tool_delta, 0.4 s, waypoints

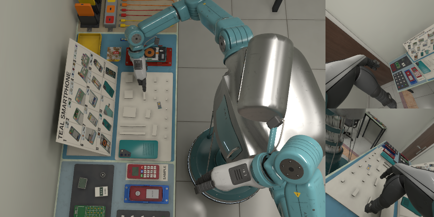R -129 1409 607, 8 100 1, -3 1 -100, 58, tips 16 -3 124, 15 97 126, 6 43 74. L 111 813 100, 0 100 0, 97 0 24, 96, tips 15 12 123, 21 -106 124, 4 -106 125. Base. Camera 2296, -3 95 32, 100 4 0

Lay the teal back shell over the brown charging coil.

R490647499499495500501t500500500i500500500 L500500500
